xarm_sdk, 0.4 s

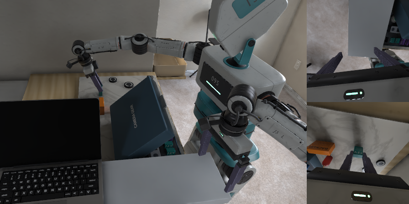R 487 -503 921, -37 8 -93, -22 -98 0, 37. L 350 320 1147, 0 0 -100, 0 -100 0, 128. Base. Camera 770 664 1749, -38 -70 -61, -91 40 10
right.set_servo_cartesian([487.4, -502.6, 920.8, 179.8, 22.2, -12.8])
right.set_gripper_position(247)
left.set_servo_cartesian([349.9, 319.8, 1146.9, -180.0, 0.0, 0.0])
left.set_gripper_position(850)
base.move(0.0, 0.0, 0.0)

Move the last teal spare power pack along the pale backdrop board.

right.set_servo_cartesian([487.2, -502.7, 921.1, 179.8, 22.1, -12.8])
right.set_gripper_position(347)
left.set_servo_cartesian([349.7, 319.9, 1147.0, -180.0, 0.0, 0.0])
base.move(0.0, 0.1, 0.0)
